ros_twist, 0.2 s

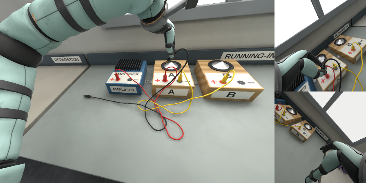R 430 -361 260, 0 0 -100, 100 0 0, 81, tips 13 -10 103, 18 89 104, 3 90 105. L 587 44 207, -1 -28 -96, -100 2 1, 1, tips 12 -30 104, 13 -50 106, 6 -37 53. Base. Head 20 25. Camera 257 30 358, 66 31 -69, 32 -94 -12

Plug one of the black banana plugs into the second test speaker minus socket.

right_twist: {linear: {x: 0.000, y: -0.002, z: -0.001}, angular: {x: 0.00, y: 0.00, z: 0.00}}
right_gripper: {position: 0.081}
right_thumb: {thumb_x: 0.000, thumb_y: 0.000, thumb_z: 0.000}
right_index: {index_x: 0.000, index_y: 0.000, index_z: 0.000}
right_middle: {middle_x: 0.000, middle_y: 0.000, middle_z: 0.000}
left_twist: {linear: {x: 0.068, y: -0.232, z: -0.001}, angular: {x: -0.40, y: 0.01, z: -0.03}}
left_gripper: {position: 0.000}
left_thumb: {thumb_x: 0.000, thumb_y: 0.000, thumb_z: 0.000}
left_index: {index_x: 0.000, index_y: 0.000, index_z: 0.000}
left_middle: {middle_x: 0.000, middle_y: 0.000, middle_z: 0.000}
cmd_vel: {linear: {x: 0.000, y: 0.000}, angular: {z: 0.00}}
head: {pan: 0.00, tilt: 0.00}
